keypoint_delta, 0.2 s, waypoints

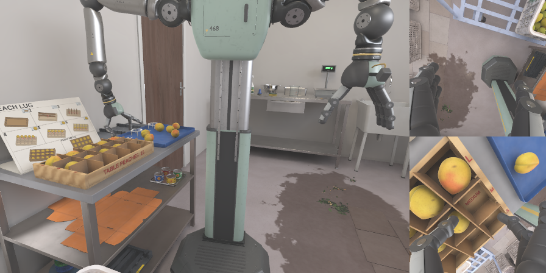R -415 302 1153, 23 96 16, 80 -28 53, 68, tips 0 -43 144, 23 100 131, 0 42 146, -23 101 130. L 393 118 605, 0 100 0, -98 0 18, 126, tips 0 76 145, 23 -74 147, 0 -74 147, -23 -74 147. Base. Camera 421, 1 27 96, 100 -2 0

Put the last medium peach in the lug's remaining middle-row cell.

R515500551505498498484501512t500499500i500502498m500500500r500501499 L500500500500500500500500500 B500500500
